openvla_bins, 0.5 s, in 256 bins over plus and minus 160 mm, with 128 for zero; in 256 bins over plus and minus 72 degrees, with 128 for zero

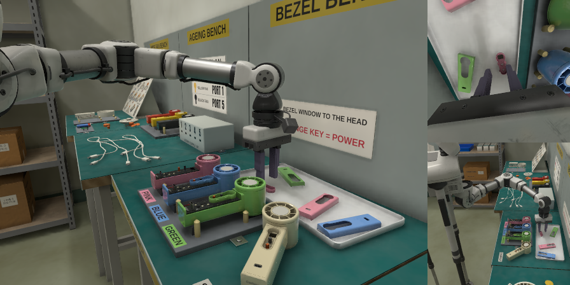R 126 76 685, 4 97 25, -82 17 -54, 32. Base. Camera 290, -4 -97 -26

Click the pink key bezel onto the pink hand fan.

124 130 126 128 128 128 74 128 128 128
